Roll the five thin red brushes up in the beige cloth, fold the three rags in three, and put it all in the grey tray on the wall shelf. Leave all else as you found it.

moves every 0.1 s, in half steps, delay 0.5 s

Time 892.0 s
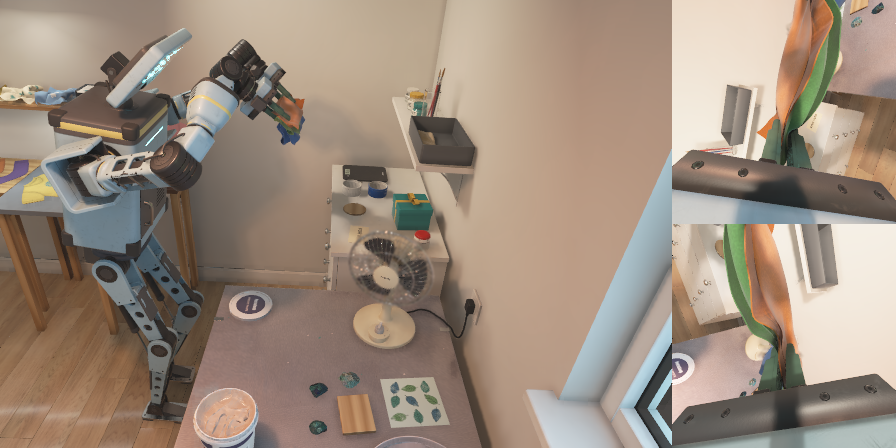C530 R472614598576563517564423499007e411624531 L473615638575563479436577501009e415623713

B520536501
B519534501
B517531501
B515528501
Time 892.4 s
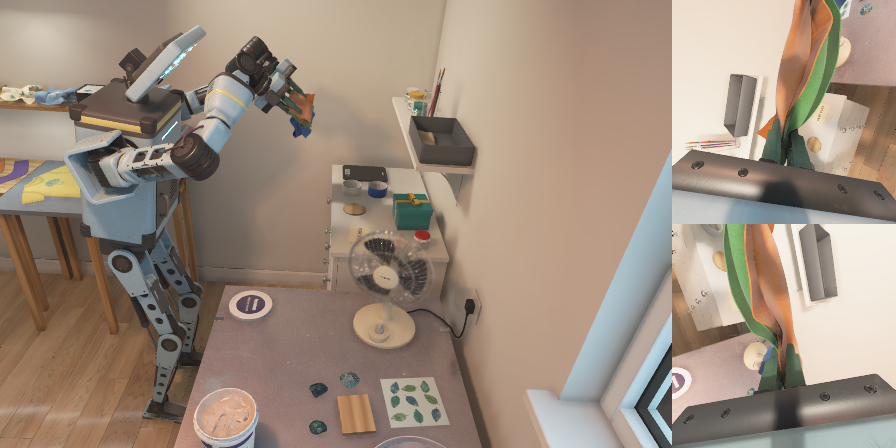C530 R480614614576563517564423499007e419624547 L481615654575563479436577501009e423623729

B513524500
B511519500
B508514500
B505509501
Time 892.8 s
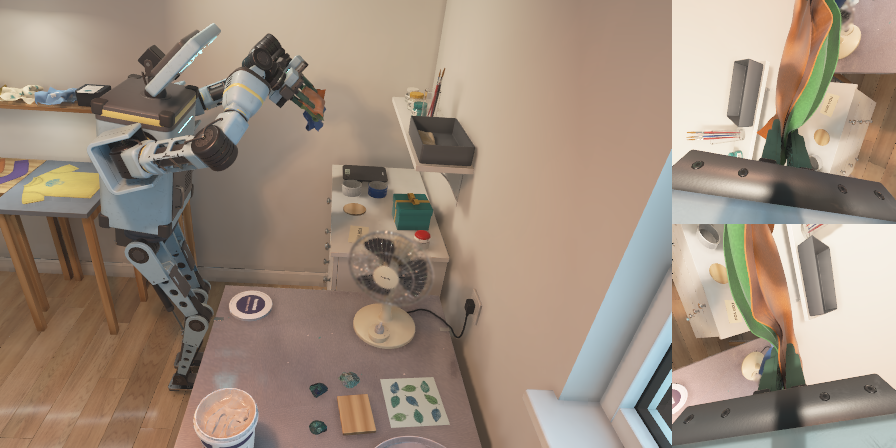C530 R489614630576563517564423500007e428624562 L490615670575563479436577500009e431623744

B502504500
B506501500
B516501500
B530503501
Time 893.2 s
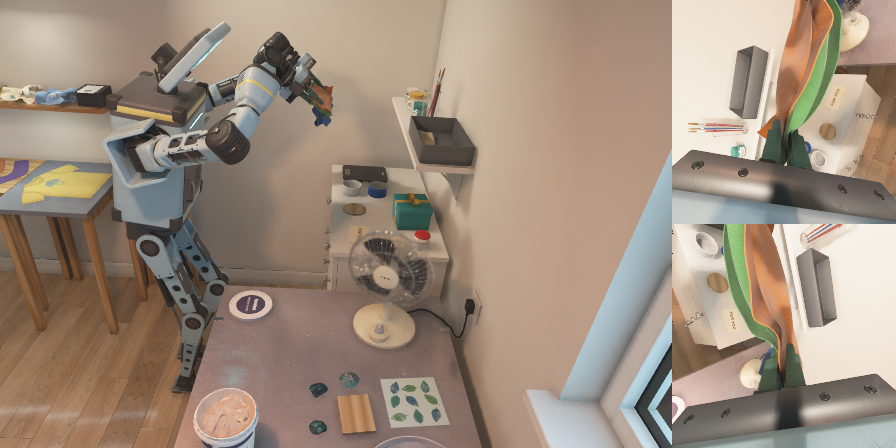C530 R494614640576563517564423500007e433624570 L495615680575562479436577500009e436623753

B543504501
B553504502
B559505502
B562505502
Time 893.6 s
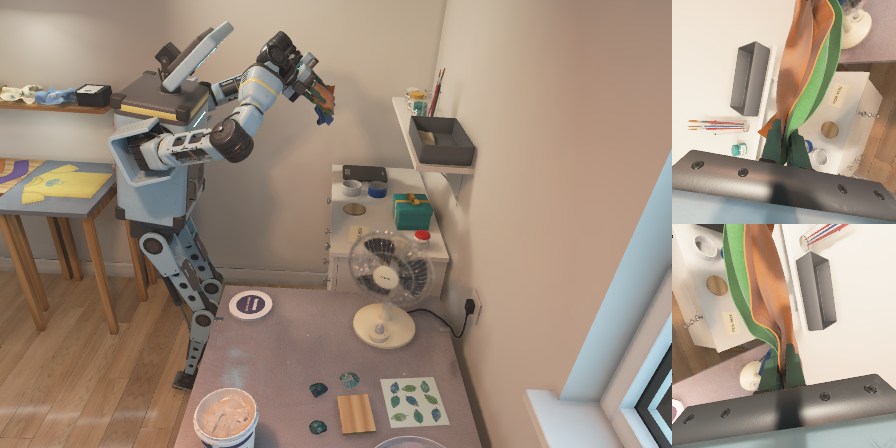C530 R495614641576563517564423500007e436624572 L496614681576562479437577500009e439623754

B563505501
B561505501
B557505501
B550504501
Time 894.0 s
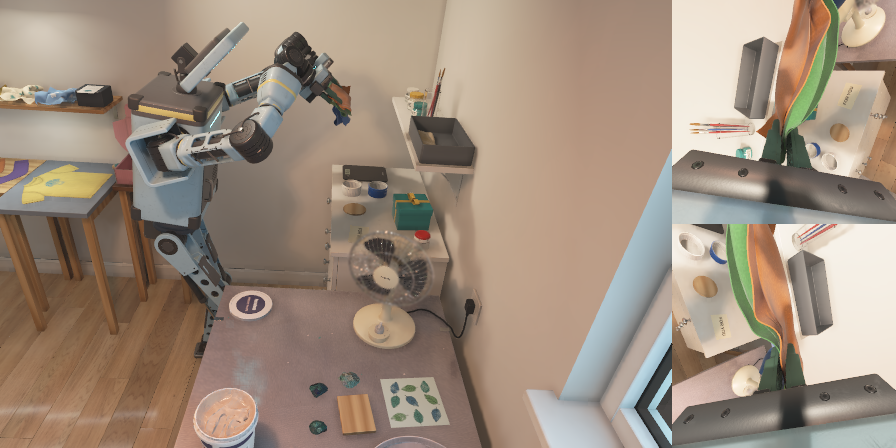C530 R516614643575563517564423500007e458624574 L516615684575563480436577500009e460623756

B539503501
B527502501
B515501501
hold
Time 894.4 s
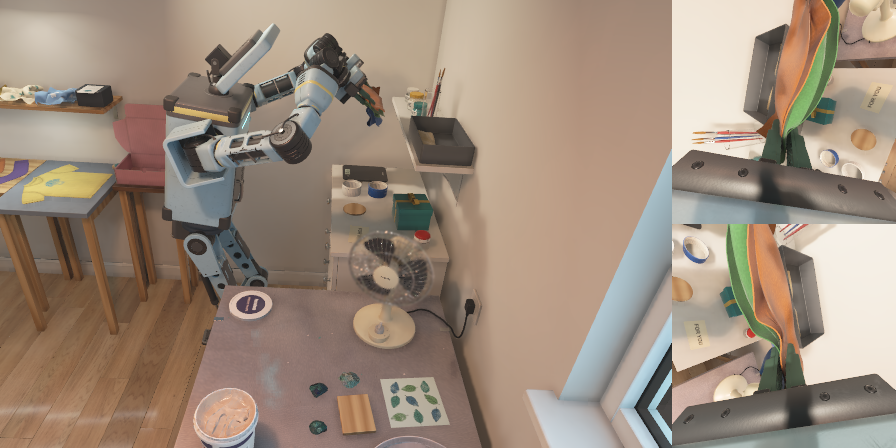C530 R543614646575563518564423500007e484624576 L543615686575563480436577500009e486623759

hold
hold
hold
hold
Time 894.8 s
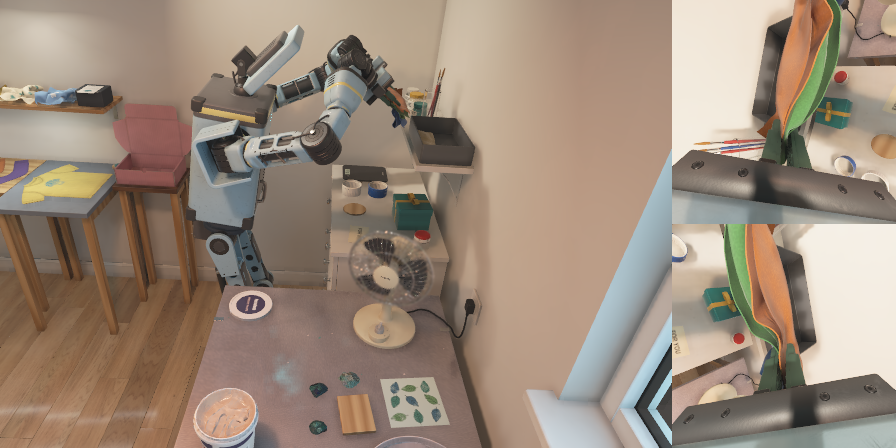C530 R559615648575564518565424500007e498624578 L559615688575563480436577500009e499623760

hold
hold
hold
hold
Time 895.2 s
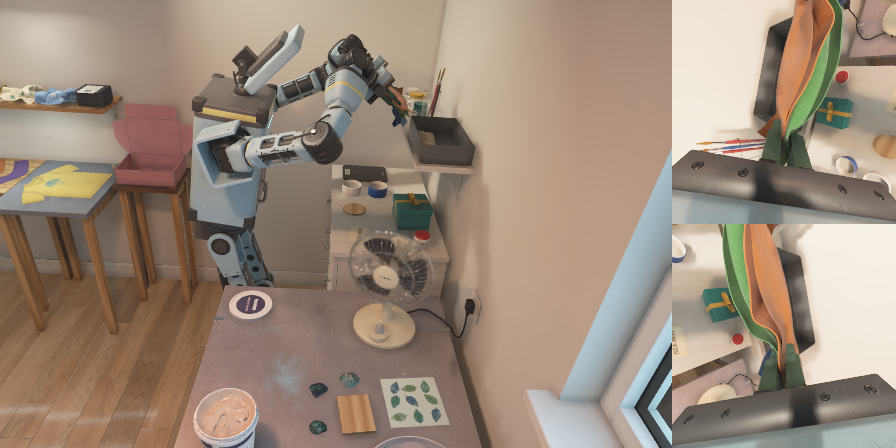C530 R557614648575563518564423501007e497624578 L558615688576562480436577500009e498623760

hold
hold
hold
hold
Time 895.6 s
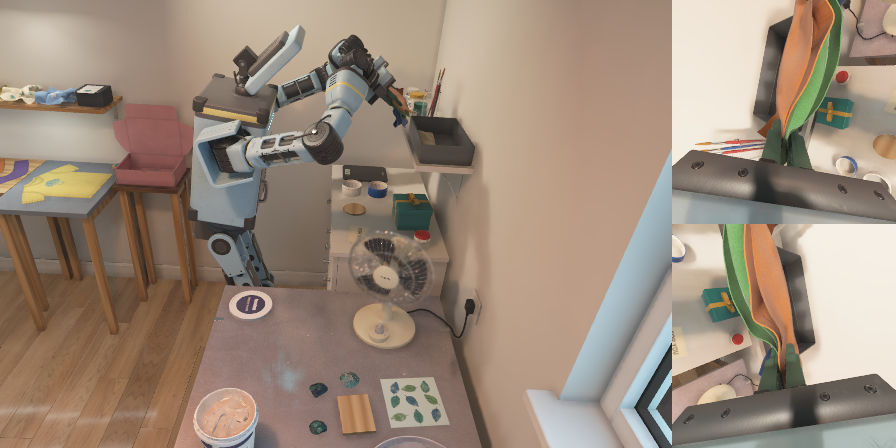C530 R558614648575563518564423501007e497624578 L559615688576563480436577500009e498623760

hold
hold
hold
hold
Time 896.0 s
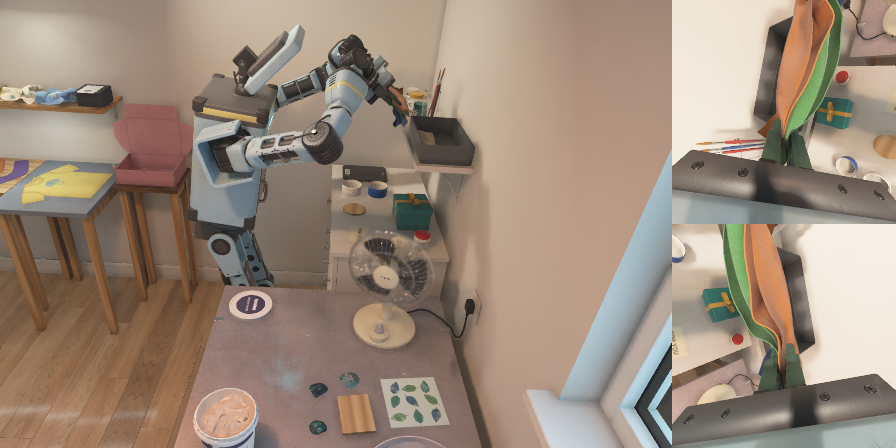C530 R558614648575563518564423501007e497624578 L559615688576563480436577500009e498623760

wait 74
B504500500
B517500500
B532500499
B542500499
B541500499
B530500500
B513500500
hold
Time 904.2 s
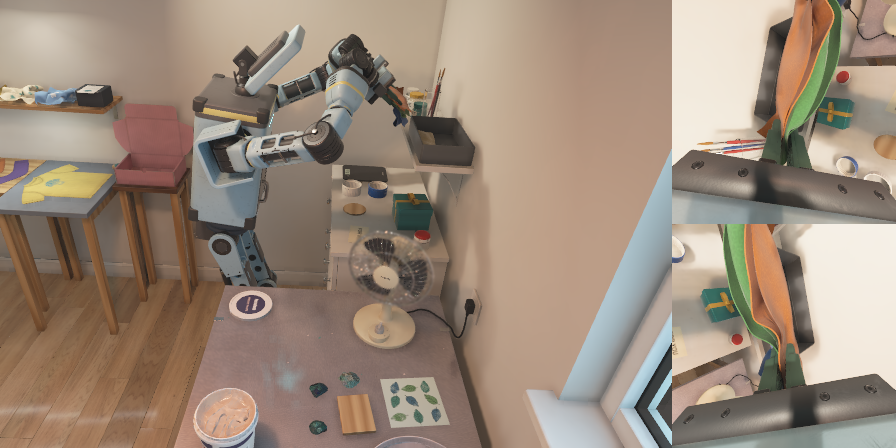C530 R560613648576563518564423501007e504624578 L561614688576562480437578500009e505623760

B499500500
B494500500
B490500500
hold
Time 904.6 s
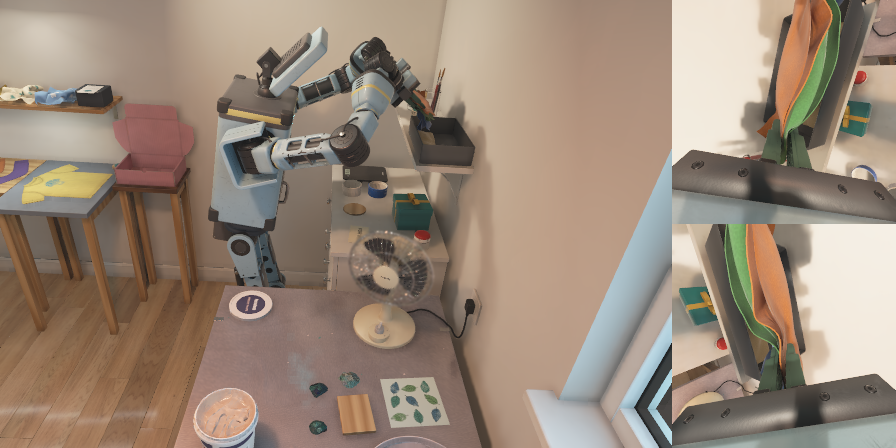C530 R581615648575564518565424500007e517624578 L581616688575563480435576500009e518623760

hold
hold
hold
hold
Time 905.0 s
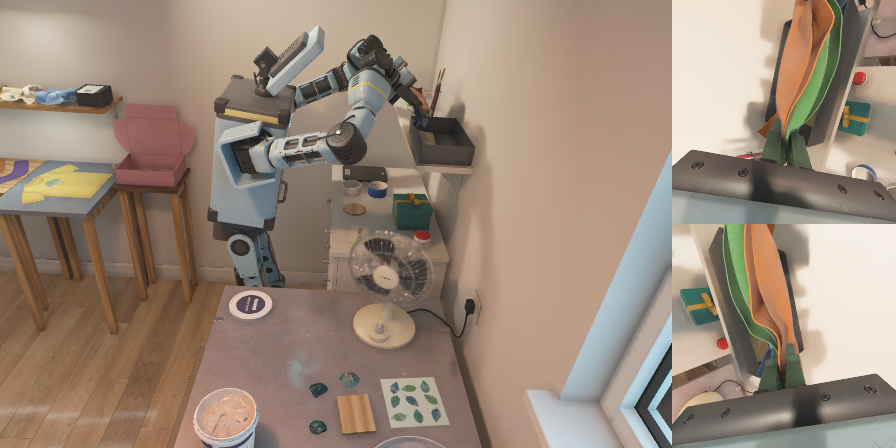C530 R577615648575564518564424500007e515624578 L577615688575563480436577500009e516624760

hold
hold
hold
hold
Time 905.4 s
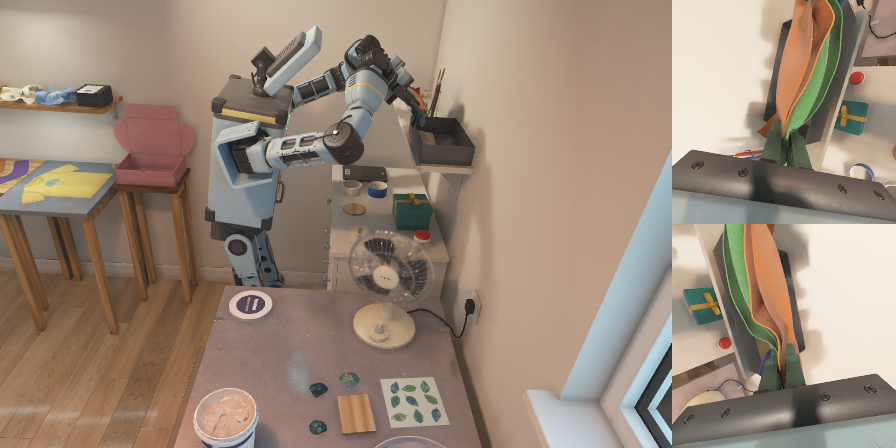C530 R574614648575563518564423500007e514624578 L575615688576562480436577500009e515623760

hold
R500498500
hold
hold
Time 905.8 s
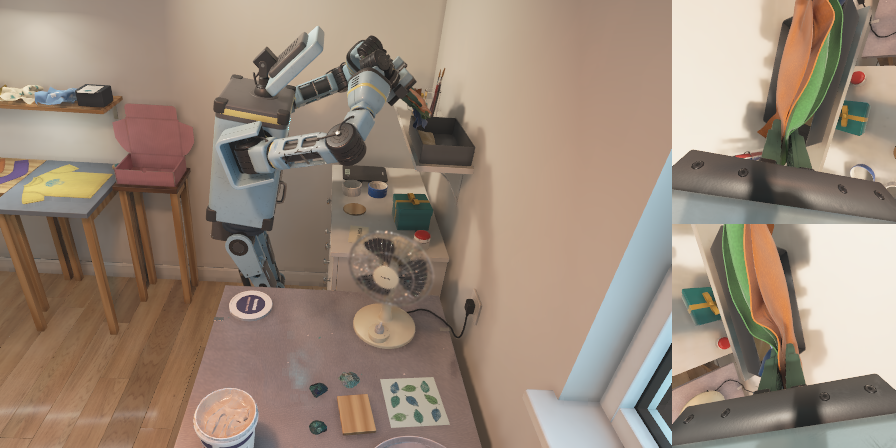C530 R575614648576563518564423500007e514624578 L575614688576562480436577500009e515623760

hold
R502502500 L500500500
B499500500
B497500500
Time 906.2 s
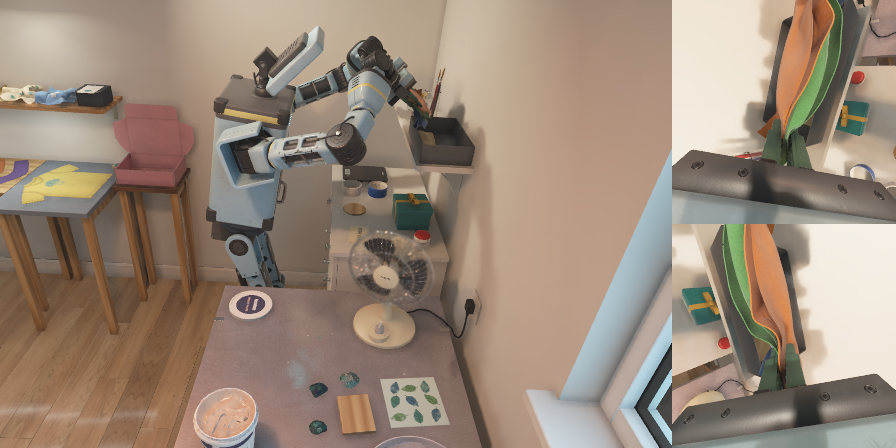C530 R575614648575563518564423500007e514624578 L576615688575563480436577500009e515623760

B495500500
B495500500
B500500500
hold
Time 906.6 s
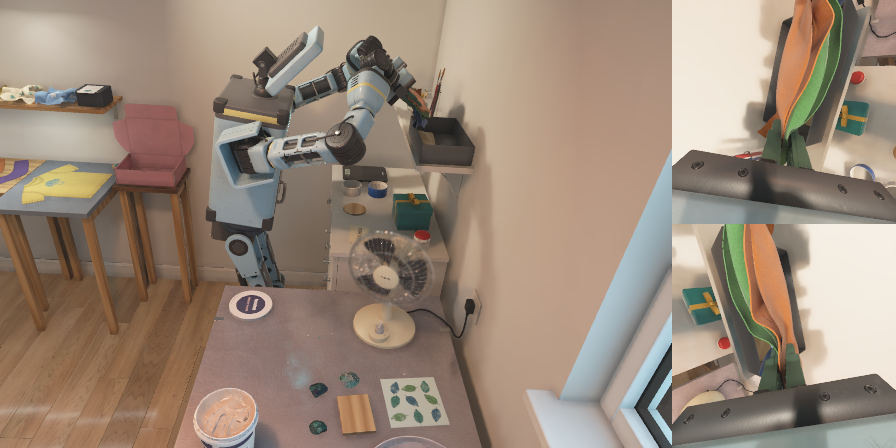C530 R575614648575563518564423500007e514624578 L575615688575563480436577500009e515623760

hold
hold
hold
hold
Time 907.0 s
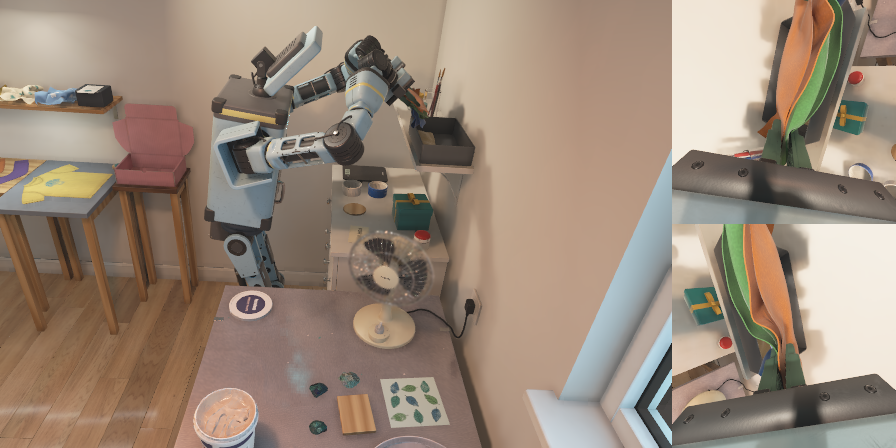C530 R573614648575563518564423500007e512624578 L573615688576562480436577500009e514623760

hold
hold
hold
hold
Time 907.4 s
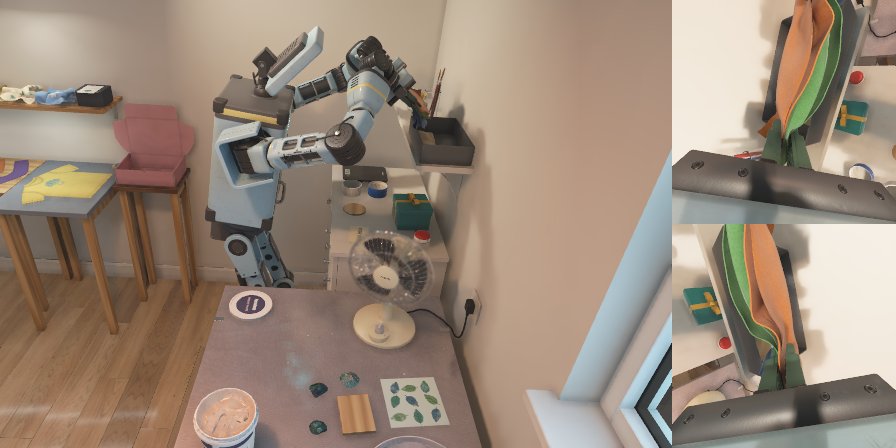C530 R574614648575563518564423500007e513624578 L575615688575563480436577500009e514623760

hold
hold
hold
hold
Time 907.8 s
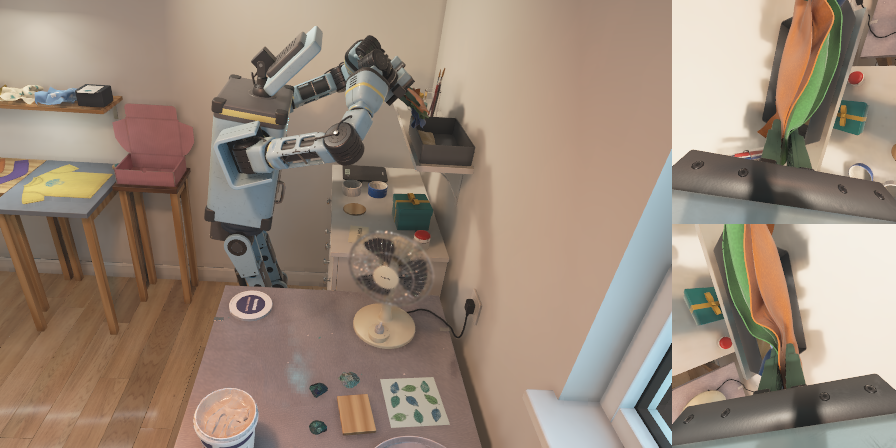C530 R574614648575563518564423500007e513624578 L574615688575563480436577500009e514623760

hold
hold
hold
hold
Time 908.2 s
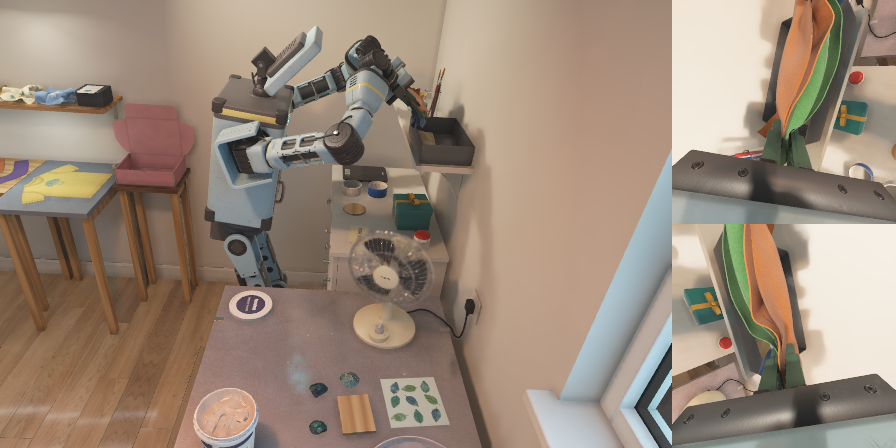C530 R574614648575563518564423500007e513624578 L574615688576562480436577500009e514623760

hold
hold
hold
hold
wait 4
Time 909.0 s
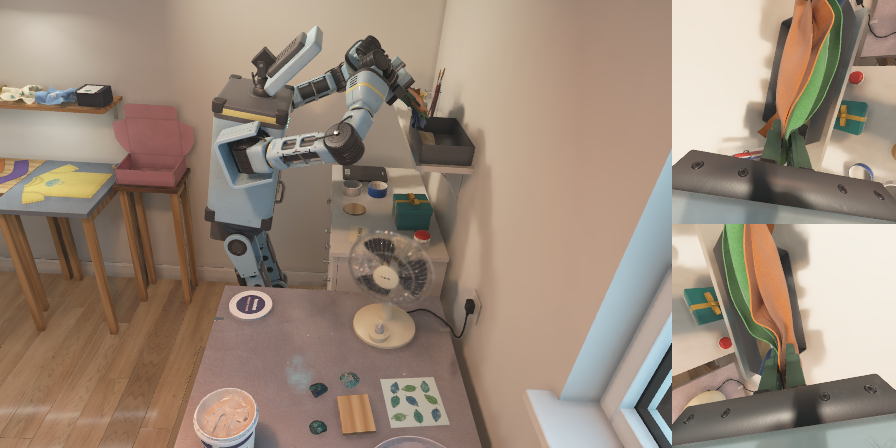C530 R574614648575563518564423500007e513624578 L574615688575563480436577500009e514623760

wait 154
R521502497 L521502497
R545504495500500502500 L544506496500500502500
R557508495 L555508495
R555508495 L555506495501500502500
R551506494502500500500 L552504496
R551502494 L551504494500500502500
R552502496500500500500 L553506495
R553506495500500502500 L553506495500500502500
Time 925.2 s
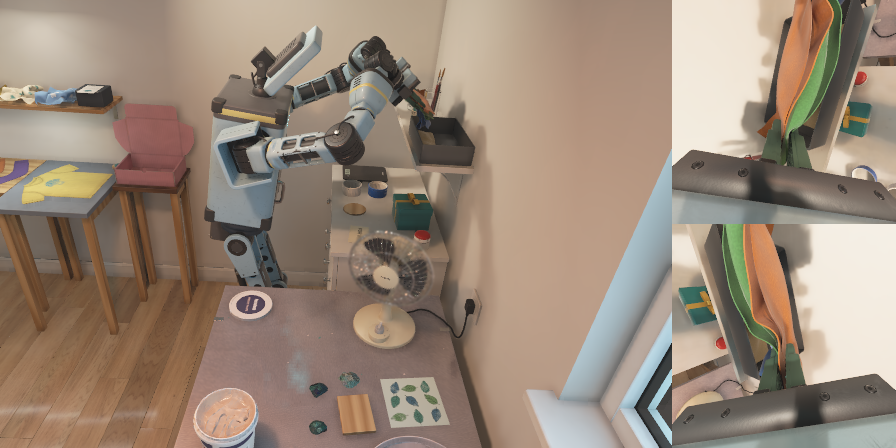C530 R581615647575564518565424501007e514624580 L582616687575563480435576500009e515624757

R550508496 L550508496
R545510495 L544510496
R538516497500500502500 L538516497501500502500
R532520497 L532520497
